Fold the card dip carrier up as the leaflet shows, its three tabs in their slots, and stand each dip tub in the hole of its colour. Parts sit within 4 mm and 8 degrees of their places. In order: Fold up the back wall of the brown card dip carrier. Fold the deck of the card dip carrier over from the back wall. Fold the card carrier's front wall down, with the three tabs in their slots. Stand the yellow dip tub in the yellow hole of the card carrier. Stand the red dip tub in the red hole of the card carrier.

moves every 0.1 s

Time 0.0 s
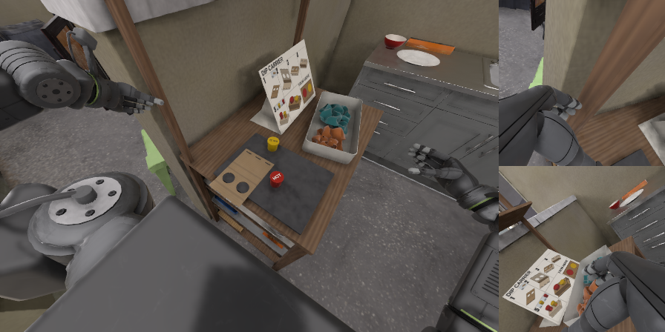C554 R606587318419514557558505582080t513490603i518589604m503589605r489590602l476588586e589613219 L438565347571559538566463435081t513510603i518411604m503411605r489410602l476412586e385536249 E534554

R500499499 L500499499
B498503505
B493509518
L498500498 B487517535
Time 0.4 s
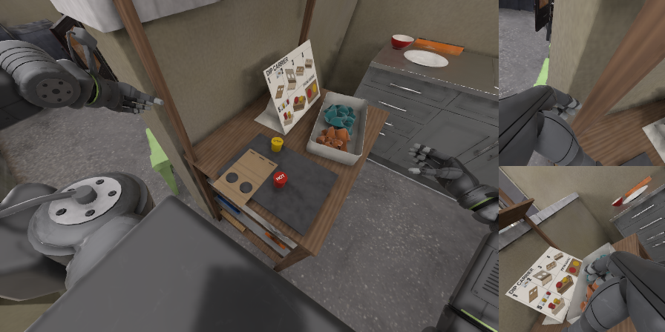C554 R606587318419514556558505582080t513490603i518589604m503589605r489590602l476588586e588613218 L437564347571560538566463435081t513510603i518411604m503411605r489410602l476412586e384535250 E534554

B481524551
R493497499 B476530562
B474532566
B474531565
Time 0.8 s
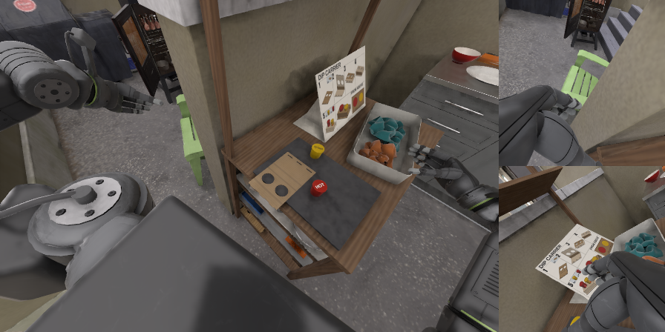C554 R606586317419514556558505582080t513490603i518589604m503589605r489590602l476588586e592613216 L438565347571559538566462435081t513510603i518411604m503411605r489410602l476412586e389536250 E534554

B477528559
B482523548
B488515532
B495507514
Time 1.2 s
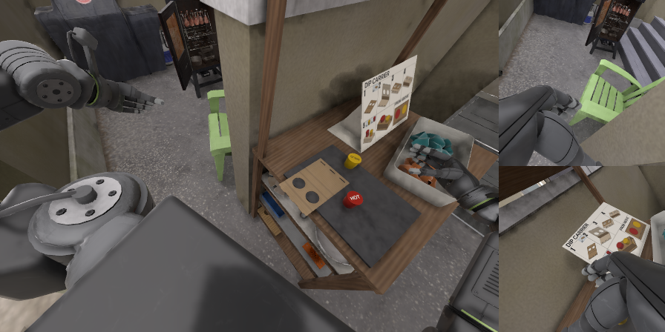C554 R607586318419514557558505582080t513490603i518589604m503589605r489590602l476588586e591613219 L438565347571559538566462434081t513510603i518411604m503411605r489410602l476412586e387535249 E534554

hold
hold
hold
hold
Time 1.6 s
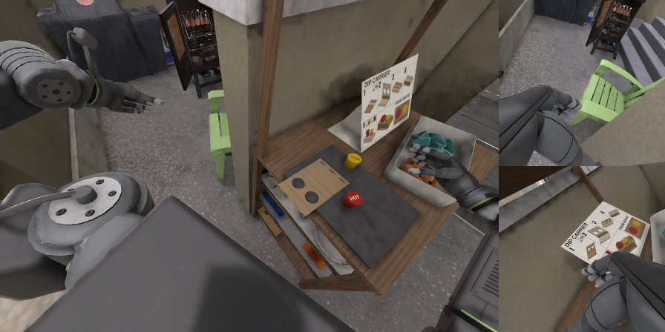C554 R606587318419514557558505582080t513490603i518589604m503589605r489590602l476588586e588613219 L437565347571559538566463435081t513510603i518411604m503411605r489410602l476412586e384535249 E534554

hold
hold
hold
hold
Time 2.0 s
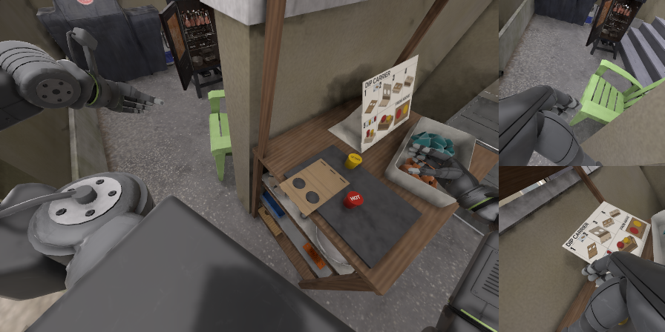C554 R606586318419514557558505582080t513490603i518589604m503589605r489590602l476588586e589613219 L438565347571559538566463435081t513510603i518411604m503411605r489410602l476412586e385536249 E534554

hold
hold
hold
E498500
E481499
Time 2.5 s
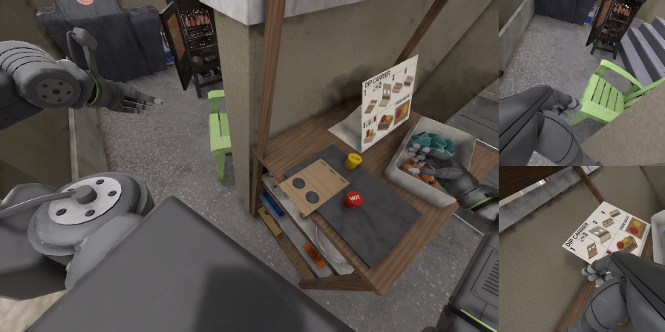C554 R606586318419514556557505582080t513490603i518589604m503589605r489590602l476588586e589613219 L438565347571559538566463435081t513510603i518411604m503411605r489410602l476412586e385535249 E534554

E452498
E417497
E392496
E383495
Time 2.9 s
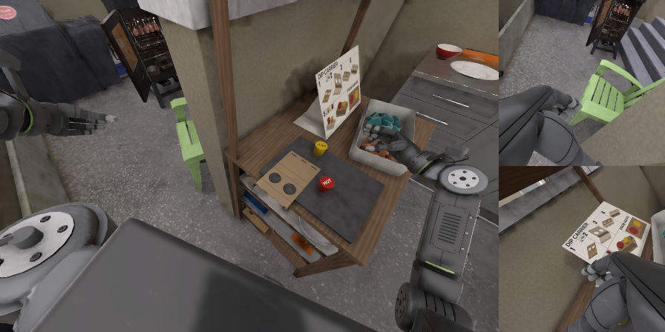C554 R579587344406514532533505594080t513490603i518589604m503589605r489590602l476588586e589613244 L408565325558559556581463455081t513510603i518411604m503411605r489410602l476412586e385536217 E518554

E395496
E426497
hold
hold
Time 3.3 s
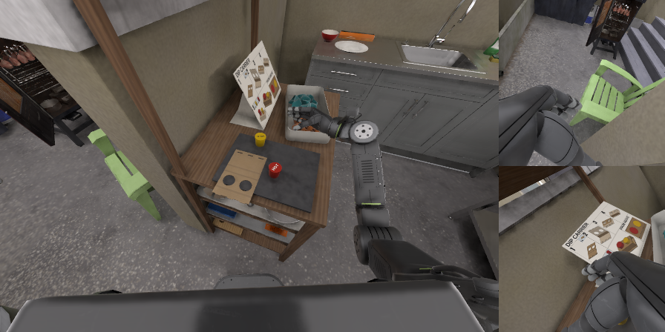C553 R533587364401514496497505600080t513490603i518589604m503589605r489590602l476588586e579614275 L381565286534559573592463487081t513510603i518411604m503411605r489410602l476412586e398536176 E497553

hold
hold
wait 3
Rt506503501i500503499m500501500
Rt531522501i501508497m500508499r500503499
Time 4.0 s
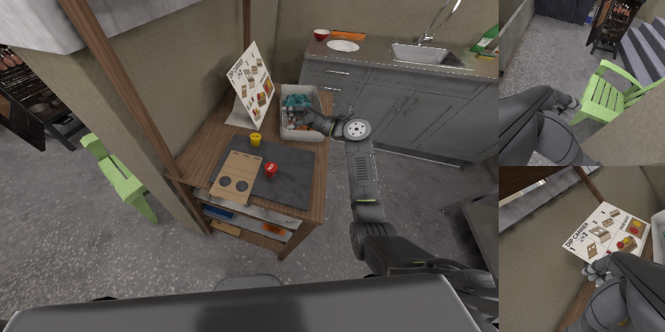C553 R530587365401514494495505600080t514490604i518589604m503590605r489590602l476588586e578614276 L380565284533559574592463489081t513510603i518411604m503411605r489410602l476412586e399536174 E496553

Rt549548489i503521488m500519496r499510496l498504498
Rt543570472i504527481m500530487r497524487l495508494
Rt511576460i504523481m500529483r496526483l492513488
Rt490555468i502514486m500516489r497519486l492512488
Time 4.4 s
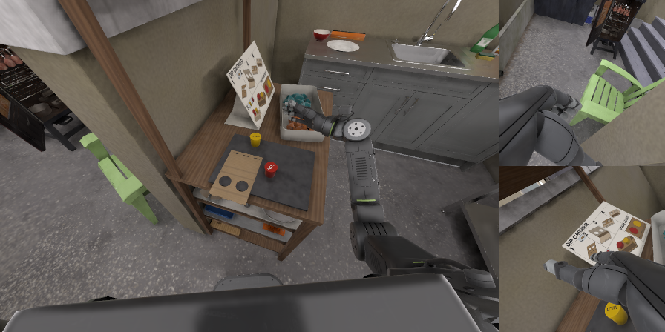C553 R530587365401514494495505600048t567556581i521615588m503619595r487611592l472594582e578614276 L380565284533559574592463489081t513510603i518411604m503411605r489410602l476412586e399536174 E496553

Rt482529483i501505494m500508493r498510490
Rt488510496m501505495
Rt492504499 Lm500501500r500501500
R498500499501498497500 L506502506498504501500t500496501i500502501l500501500
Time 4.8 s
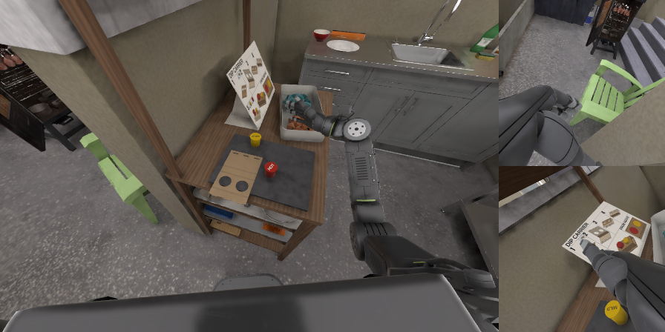C553 R530587365401514494495505600025t549585564i522618585m504628586r485621582l467600575e578614276 L380565284533559574592463489081t513510603i518411604m503411605r489410602l476412586e399536174 E496553

R493501498501496491500t497502499l499503497 L514506518494510503500t500491502i500504501m500502500r500503500l500502501
R485503498502492484500 L526513535489519505500t500498500i500501500m500501500l500502501
R478506498504489477500 L537520550485528507500t499500500i500501500r500501500l500499500
R471513496506487472500l500502498e511480521 L547525558484534508500t500501500i500502500r500504500l500502501
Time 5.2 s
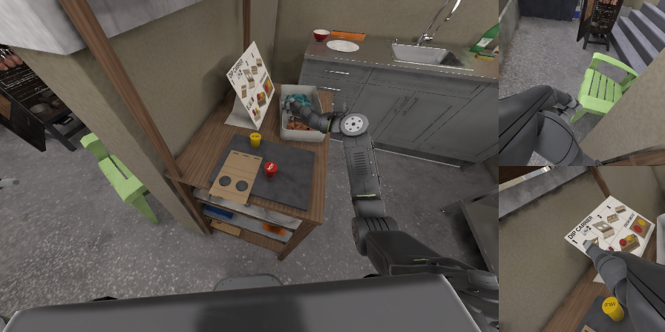C553 R526588364405527488489504599023t547587563i522618585m504629585r485621582l467603573e579611280 L386569292541567562591465478080t513506604i518413605m503412605r490413602l476414587e389534184 E496553

R467521494509486470500t501500500l500502498e511480520 L554530560484539508500t500493501i500505501m500502500r500506500l500505503
R465531490511486469500e509485514 L561533556487542507500t500496500m500503500r500502500l500501500
R466541486514486469500l500501498 L566536549491544505500t500496500i500504500m500506500r500504500l500501500
R470548483515486470500 L570538540496545504500t500498499i500504500m500505500r500505500l501504502
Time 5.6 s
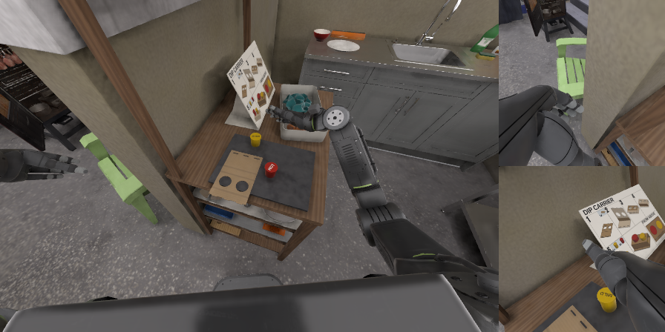C553 R516598361421558480475499597024t548587563i522618585m504629585r485621582l467604571e582606284 L404579309555579529577466446072t513501605i518419606m503415605r490417602l477417588e374539210 E496553

R476552482516486470500 L573540532501545504500t500496500i500504500m500505500r500505500l500505502
R484551481515485470500t499500500l499501499 L575542524507545504500t500496500i500504500m500505500r500505500l500505502
R492546482513484470500 L576544517511544504500t500495500i500504500m500506500r500505500
R499539483511483470500e507489507 L578545511516542504500t500495500i500504500m500506500r500505500l500506501
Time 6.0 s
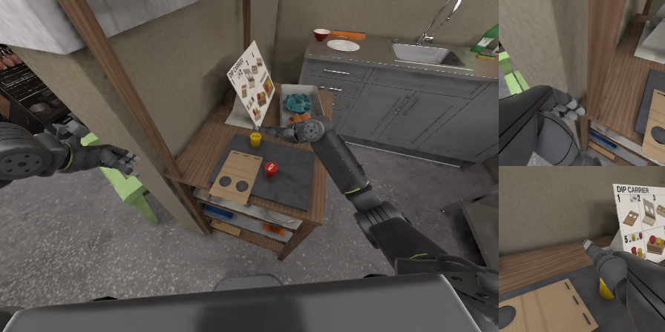C553 R511615356447583481459495591024t547587563i522618585m504629585r485621582l466604571e582606284 L426592317559581503544471415062t513497605i518424606m503422605r490424602l477423591e371550231 E496553

R504532485509482470500l500501498e513480514 L579545506520541505500t500496500i500504500m500505500r500505500
R508526486507482470500e516471519 L579544503524539506500t500496500i500504500m500505500r500505500l500506500
R511521487505481469500e516466523 L578544502527537508500t500496500i500504500m500505500r500505500l500504500
R513517488504481469500l500501499e513462525 L577543504529534509500t500496500i500504500m500505500r500505500l500504500e521550544
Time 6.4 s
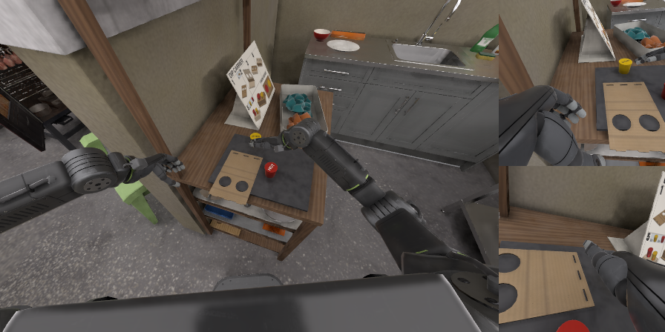C553 R513625352481596482441503581024t547587563i522618584m504629585r485621582l467603572e586599289 L450607320553585497505493400051t513492605i518429606m503428605r490430602l477430592e373563245 E496553

R514514489503480469500l500501499e509461526 L576542507530532511500t500496500i500504500m500505500r500505500l500503500
R515511490503480471500e505461526 L575541512531530514500t500496500i500505500m500505500
R516508491502480472500l500501498e502461525 L575541518532529517500t500499500i500502500m500502500
R515506492501482474500e499463523 L572539524531525518500t501488498i500506499m500503499
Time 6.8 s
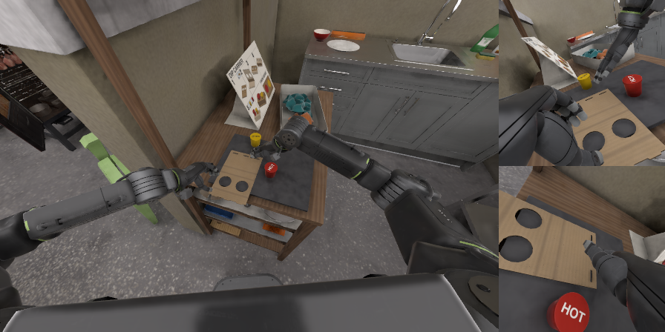C553 R518629349516598485429522567024t547587563i522618584m504629585r485621582l467604571e589587297 L472620324541591509470522407042t513488605i518434606m503434605r490435602l477433592e382580260 E496553

R515504492501483476500e497464521 L566535529528522518500t500498500i500502500m500502500
R513503493501486480500l500501499e496469517 L555529528523517516500t500490499i500506500m500504500
R510501494501489484500e495477513 L543523525518513514500t499504501i500499501m500500501
R507500496500492489500i500502497e495485509 L529515518513509510500i500499500
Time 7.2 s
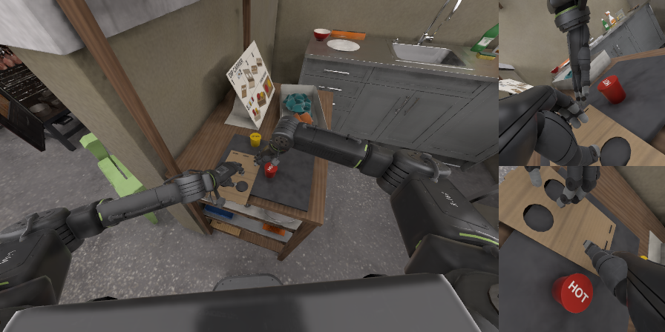C553 R523630347540591492426538556024t547587563i522618584m504629585r485621582l467604571e588577302 L490631334529592525447537424031t513481604i517438606m503437605r490435602l477433591e397592272 E496553

Rl499501498e496491506 Lm500499500
hold
hold
Rl500501499
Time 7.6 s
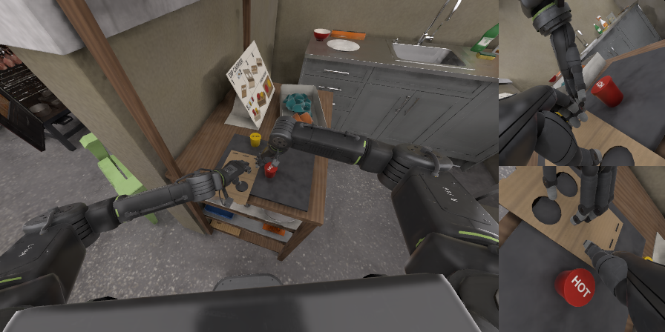C553 R524630346546589493426542553024t547587563i522618584m504629585r485621582l466603572e587575303 L494633337525592530442539429037t512486605i518436605m503436605r490435602l477433592e401594275 E496553

L500500499
hold
Rl500501499
hold
R500499498
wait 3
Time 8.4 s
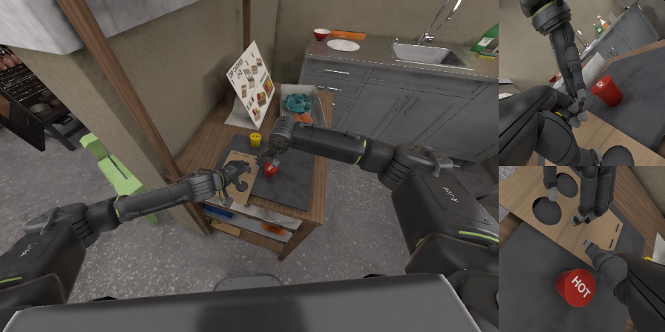C553 R524630346546589493426542553024t547587563i522618584m504629585r485621582l466605570e587575303 L494633337525592530442539429037t512486605i518436605m503436605r490435602l477433592e401594275 E496553

R497509499e496500502 L499508498
R495519499500501500500e493499504 L498516498500501500500
R495525499e492497505 L497521497
R496525498e493497505 L495521496
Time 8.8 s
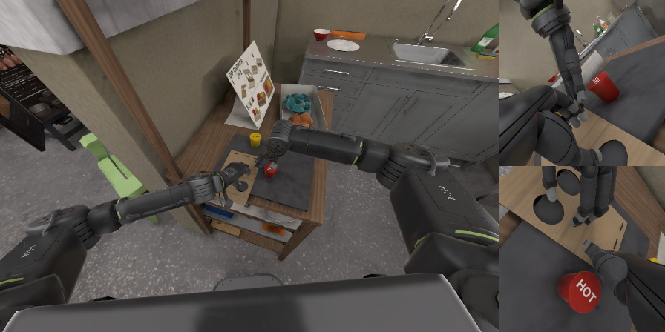C553 R523635346546589492427542553024t547587563i522618584m504629585r485621582l466605570e586575304 L494637336525592530441539429037t512486605i518436605m503436605r490435602l477433592e401595274 E496553

R495518494501502500500e494498504 L490516492
R493510487501504500500e497499502 L483510488
R488503478501506500500e496494504 L476506484
R483502469500508500500m501499501e493489507 L471504482
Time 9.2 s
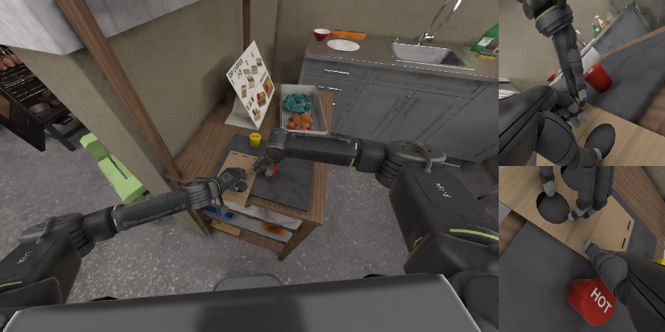C553 R521639344545589492428541556025t547587563i522619584m502630584r485621582l466605570e585573305 L489641334525592530441539429036t512484605i518436605m503436605r490435602l477433591e398596270 E496553

R479502465500509500500e489484510 L468503482
R478502464500509501500m502498503e487483511 L467502482t500504500
R479505464503508504500i501502497e492492506 L467501483
R482508465505507507500i501502497m503497503e498503500 L469501484t500506500
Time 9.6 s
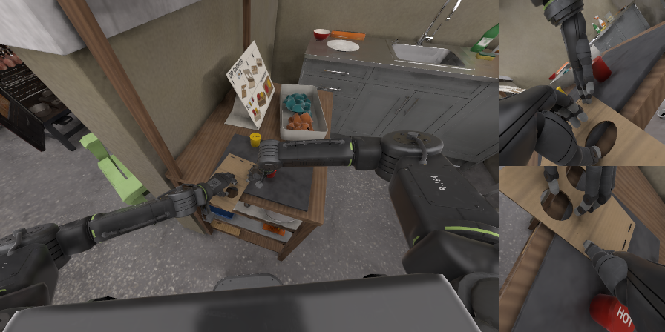C553 R514639333543590489433539563025t547587563i522619583m502631584r485621582l466605570e582569308 L480641328525592530441539429035t513483604i518436605m503436605r490435602l477433592e391593263 E496553

R485509470506506508500i501502497m503498502e501510497 L474500487t500506500
R490509476505504507500i501502496 L481498490t500507500i500499500m500499500r500499500l500499500
R497511485504502506500m503497504 L487491493
R503513491504500506500i500502496 L489482494t499508500i500497500m500497500r500498500l500498500
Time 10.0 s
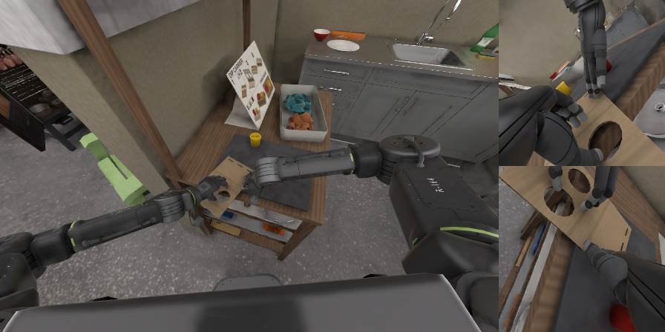C553 R510642326534594494434529569026t547587563i523620582m503631583r485621582l466605570e583572307 L473640325525592530441539429039t514487604i518435605m503435605r490434602l477433592e386589258 E496553

R505512495503500504500i500501496m502496505 L480482491499500501500t499510500i500495500m500495500r500495500l500495500
L470487485498501502500t499504500i500497500m500497500r500497500l500497500
Rm503495506 L462493482t500504500i500493500m500493500r500493500l500495500
Ri501500497 L461496482498500502500
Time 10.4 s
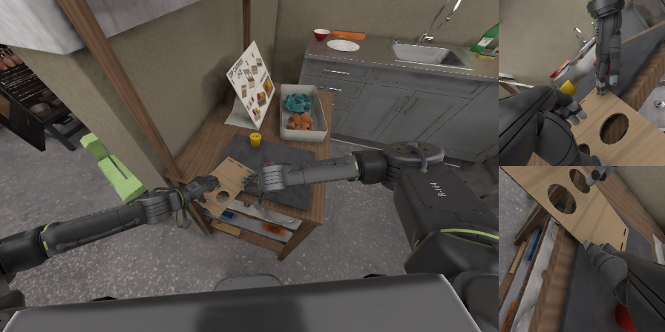C553 R511644325529596498432522570028t547587563i523622577m503633581r485621582l466605570e586574305 L465636322524593529440537429051t513495604i518431605m503430605r490430602l477428592e380582254 E496553

Ri500499499m503493508 L471497486t500501500
Ri500499500m503492509 Lr500498500
Ri500499504m504491510
Ri500499504m504489512
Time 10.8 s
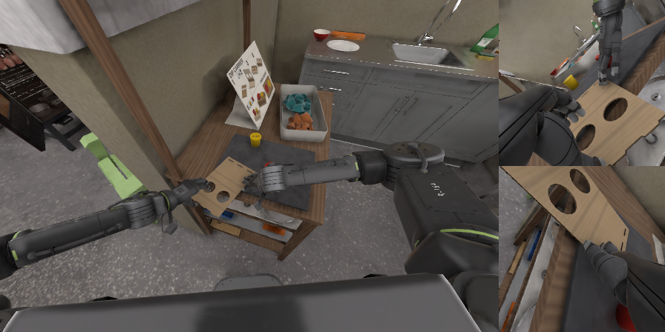C553 R511644325529596498433522570027t547587563i523621577m503633580r485621582l466605570e586574305 L458635318523593528440536428057t513496604i518426605m503426605r490426602l477426592e377577249 E496553

Rm504488513
Rm504488513
Ri500499503m504488513 L501501499
Rm504487513 L505508496500496500500
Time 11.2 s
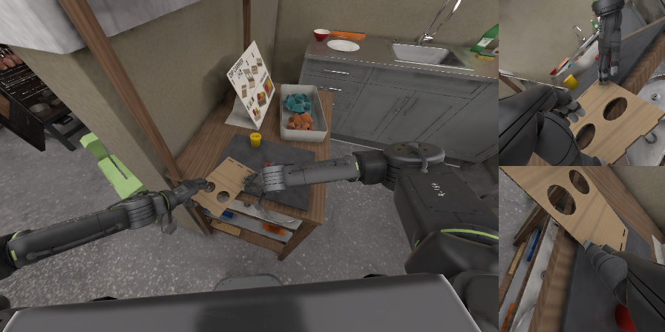C553 R511644325529596498432521570027t547587563i523622580m503631582r485621582l466605570e586574305 L458636318523593528440536428057t513496604i518426605m503426605r490425602l477426592e377576248 E496553

R503505499m505488512 L508516493500493500500
Ri500499501m505488512 L509521493500492500500
Ri500498502m505488512 L508521496
L508515502500496500500
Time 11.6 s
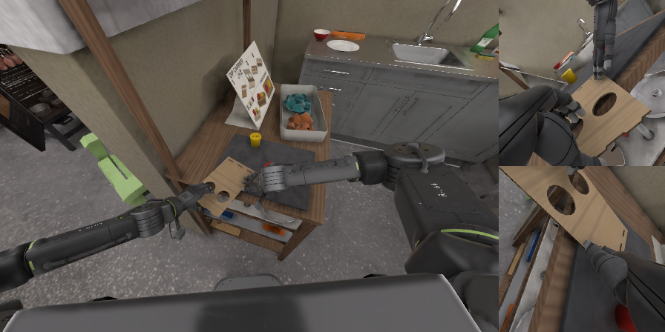C553 R510644326528596499432521570026t547587563i523621580m503631583r485621582l466605570e586574305 L460642317521593529445536424057t513496604i518426605m503426605r490425602l477426592e379583247 E496553

Rm505488513 L508506507
Ri499498503 L508490508502499499500
Rm505487514 L506475507504500498500t500501500i500498500m500498500r500498500l500499500
Rm505486514 L507463508506500497500t500501500
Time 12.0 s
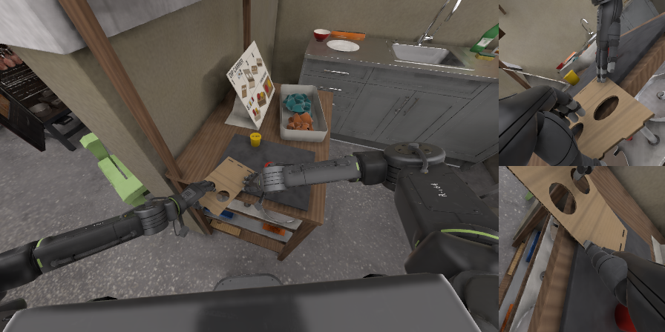C553 R511644326528596499432521570026t547587563i522621581m503631583r485621582l466605570e586574305 L462639319522592531447538424061t512499604i518425605m503425605r490425602l477425592e380585248 E496553

Ri499496504m505485515 L509456510507500496500l500498500e496487506
Ri499495505m505484514 L512453516507500495500l500498499
Ri500496504 L515453520508500494500t501497501l500498499
Ri500499501 L519455525507500494500t501496501
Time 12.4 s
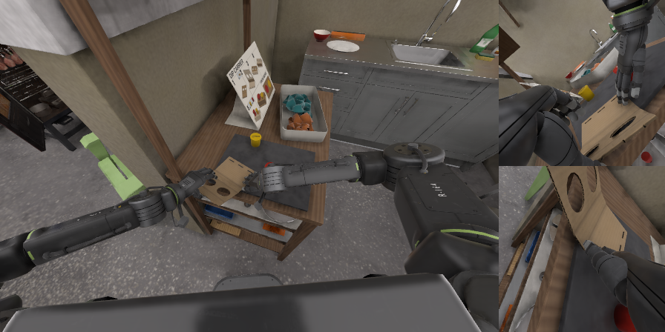C553 R510644326528596499432520571025t547587563i522620582m503629585r485621582l466605570e587574305 L465625324527589538449546427064t512500604i518424605m503424605r490424602l477425592e380582251 E496553

Rm506485513 L523458529507500495500
Rm506485514 L526463534t500495501
L529470538504500498500
Ri500499501 L531481541502500499500t500496500
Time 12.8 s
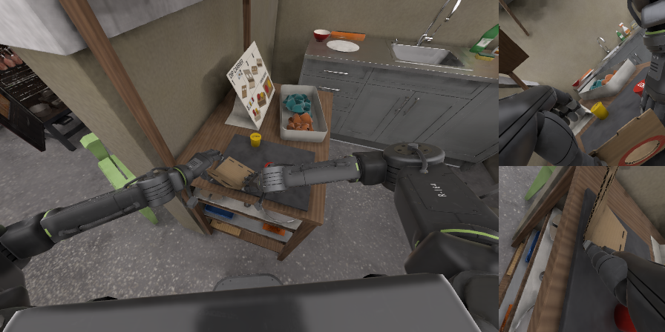C553 R510644326528596499432520571025t547587563i523620582m503630584r485621582l466605570e586574305 L473614335530586542451552430061t513498605i518424605m503424605r490424602l477425592e383583260 E496553

L533492543
L533502545499500501500
Rm506484515 L534508545
Rm506483515 L532514543499500501500e537507540
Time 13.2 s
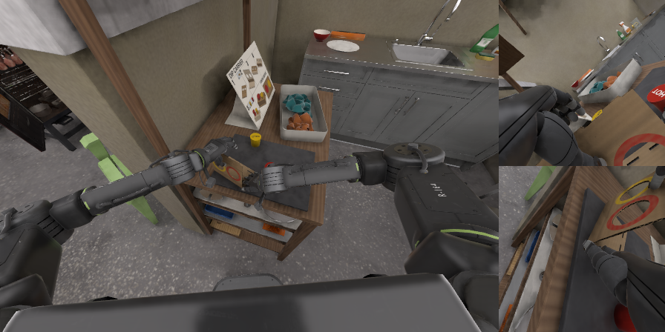C553 R510644326528596499432520571025t547587563i523620581m503630584r485621582l466605570e586574305 L483614349529586542450551430059t513496605i518424605m503424605r490424602l477425592e393586273 E496553

Ri499499501 L531520541499500501500t500499500
L526524535499500501500
L521527528498500502500t500501500
L515527519497499502500
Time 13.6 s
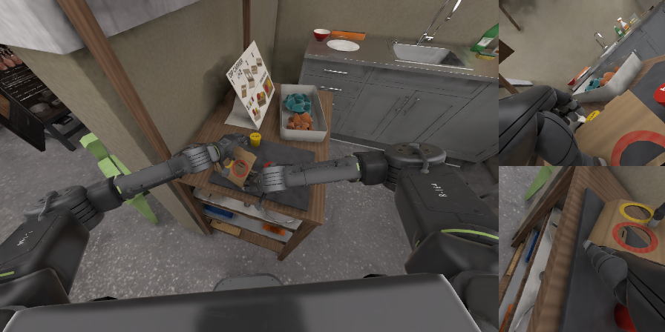C553 R510644326528596499432520571025t547587563i522620582m504630584r485621582l466605570e586574304 L490621360528587539449548429059t513496605i518424605m503424605r490424602l477425592e403587283 E496553

Rm505482516 L509524513497499503500t500501500
Rm505481517 L505517507
Ri501499501
Rm504479518
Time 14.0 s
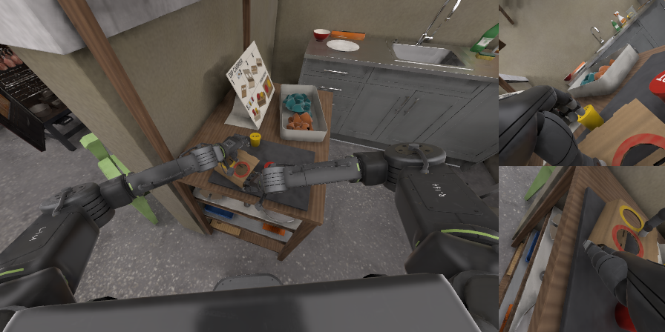C553 R511644326528596499432520571026t547587563i522621580m504631583r485621582l466605570e586574305 L492626362526589537449545427061t512497604i518424605m503424605r490424602l477425592e407589286 E496553

L500503501500500500500
hold
Rm504478518 Lt501500500
hold
Ri500497503m504477518 L499502499500500500500
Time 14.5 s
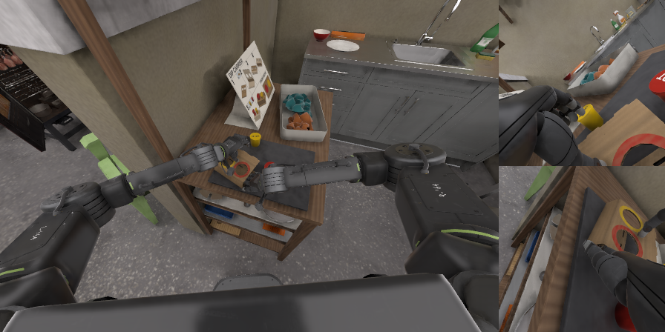C553 R511644326528596500432520571026t547587563i522621580m504631583r485621582l466605570e586574305 L492626363526589537449545427061t512498604i518424605m503424605r490424602l477425592e408588286 E496553

L497504495497501502500
Rm503477518 L494507490492501505500
L492511488487501509500
Ri500497503 L491513488483501512500
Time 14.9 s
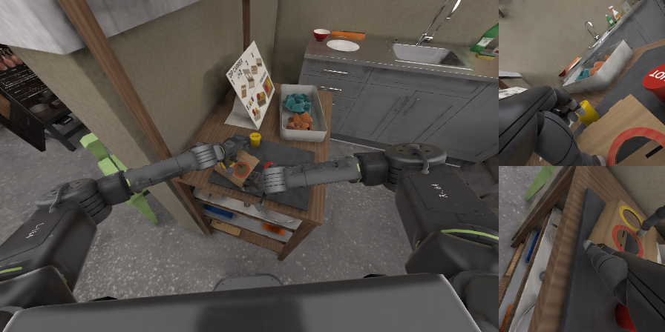C553 R511644325527596500432519571026t547587563i522621581m504631583r485621582l466605570e587574304 L491628360522593531446538425056t512493604i518424605m503424605r490424602l477425592e407585288 E496553

Rm503477519 L493513491481501514500t501506500
Ri500497504 L495513494480500515500t501507500
Ri500496504 L497513497479500515500t500508500
Ri500497504 L497513497480500515500t500506500
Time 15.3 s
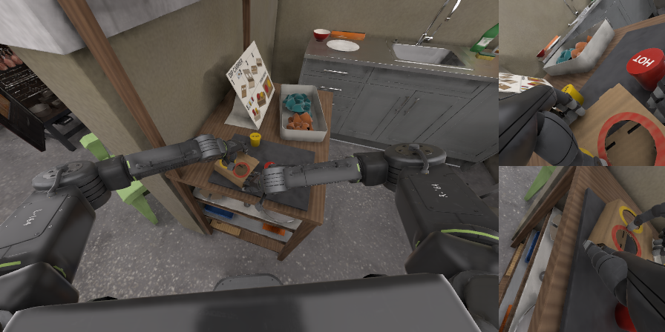C553 R510644325527596500432519570026t547587563i522621581m504631584r485621582l466605570e586574304 L489631358508599511442513419063t513498605i518424605m503420605r490424602l477425591e410577294 E496553

R501504499 L498511497481500514500m500505500e524481519
Ri501497504 L497510497482500513500t500495500i500503500m500503500r500503500l500501500
Rm502478518 L497509496483500512500t500490500i500505500
Ri501497503 L496508495485500511500t500489500i500506500m500503500r500503500
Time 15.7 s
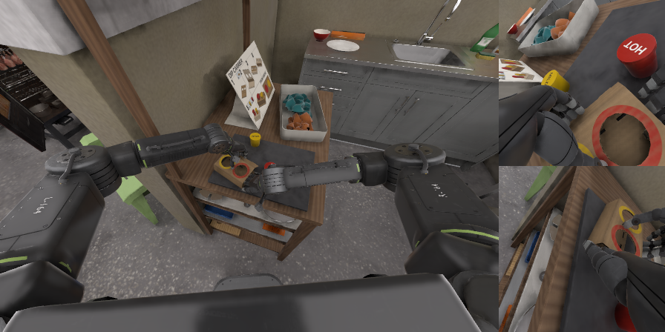C553 R510644325528596500432519570026t547587563i522621581m504630584r485621582l466605570e586574304 L488634357494599491442490419063t513497605i518422605m503420605r489425602l478427592e417572299 E496553

L496507494486500510500t500492500r500501500
L495507494487500510500
Ri501496504 L495507493488500509500t500494500i500507501m500504500
L494506493490500508500t500494500i500508501m500505500l499501499
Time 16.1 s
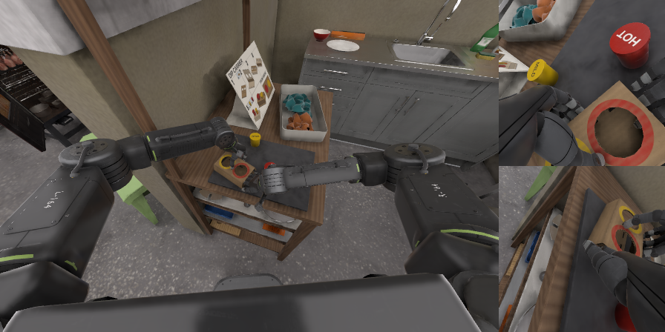C553 R510644325528596500432519570026t547587563i522621581m504630584r485621582l466605570e586574304 L487636355484596477444472422054t513490604i518424605m503422605r489425602l478428593e422570302 E496553

Lt500495500i500508500l499502499
L496504495496500503500
Lr500501500l499496499
Rm502479517 Ll499498500
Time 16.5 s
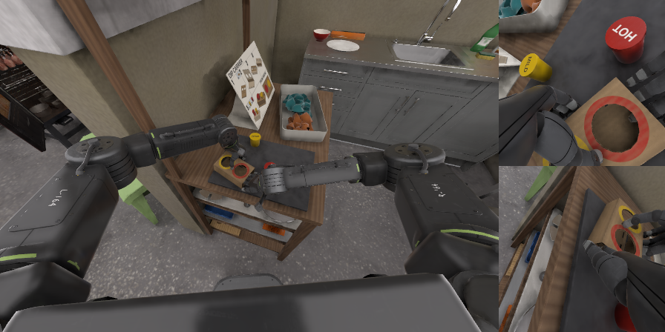C553 R510644325528596500431519570026t547587563i522620581m504630584r485621582l466605570e586574304 L486636354480594472445465424047t513486604i517428605m503426605r489426602l477429592e425570303 E496553

Ri502496504
Lm500501500r500501500l500499500
hold
R502505499496500497500
R502506499497500499500 L497504496499500501500
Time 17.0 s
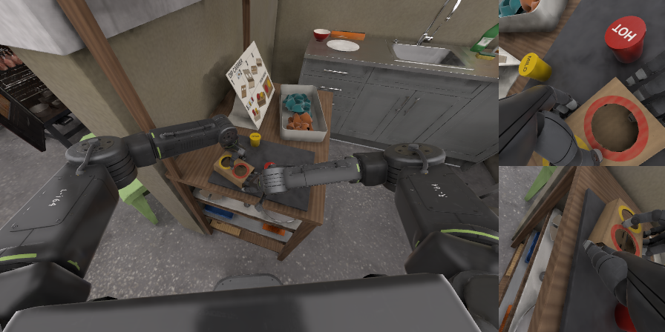C553 R510644325527596500431519570025t547587563i522620581m504630584r485621582l466605570e586574304 L486636354479594472445465424046t513486604i517428605m503426605r490426602l477425592e425570303 E496553

R502507499498500502500i501496504 L496505496498500501500
R502509499499500504500 L497506496497500502500
R503512499500499508500i501496504m501479517 L498507497495500503500r500501500l500499500
R504514499501498512500i501497503 L499508499494500505500
